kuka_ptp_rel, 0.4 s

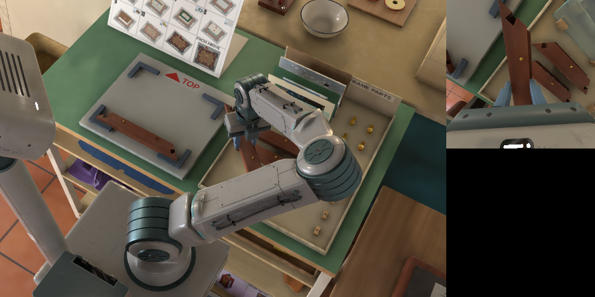R joints -119 -57 -103 128 -68 61 12, 447 -18 92, -1 0 -100, 70 -71 -1, 35. Torso joints 581. Base. Camera -280 -302 1319, 47 23 -85, 49 -87 4

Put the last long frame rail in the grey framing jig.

PTP_REL {A1 -14.25, A2 3.06, A3 -5.51, A4 -5.73, A5 5.53, A6 -3.08, A7 37.44}
GRIP(26.1)
